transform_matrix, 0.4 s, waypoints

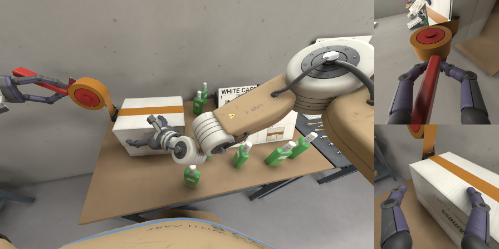R 380 185 207, 57 73 -38, 80 -59 7, 126, tips 0 -71 146, 0 73 146. L 438 468 320, 55 -76 -34, -3 39 -92, 15, tips 0 13 143, 0 -18 147. Base. Head 4 48. Camera 93 10 565, 67 4 -74, 7 -100 0
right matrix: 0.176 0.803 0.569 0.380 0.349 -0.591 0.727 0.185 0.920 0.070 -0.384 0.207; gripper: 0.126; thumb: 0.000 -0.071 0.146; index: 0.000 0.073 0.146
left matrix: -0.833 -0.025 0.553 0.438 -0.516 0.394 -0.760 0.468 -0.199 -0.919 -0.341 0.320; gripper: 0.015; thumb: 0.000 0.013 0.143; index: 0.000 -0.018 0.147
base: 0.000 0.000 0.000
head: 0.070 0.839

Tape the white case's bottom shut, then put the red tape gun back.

right matrix: 0.240 0.806 0.541 0.379 0.329 -0.592 0.736 0.185 0.913 0.001 -0.407 0.195; gripper: 0.112; thumb: 0.000 -0.072 0.146; index: 0.000 0.065 0.149
left matrix: -0.822 0.017 0.569 0.450 -0.560 0.158 -0.813 0.475 -0.104 -0.987 -0.120 0.313; gripper: 0.000; thumb: 0.000 -0.013 0.130; index: 0.000 0.030 0.112
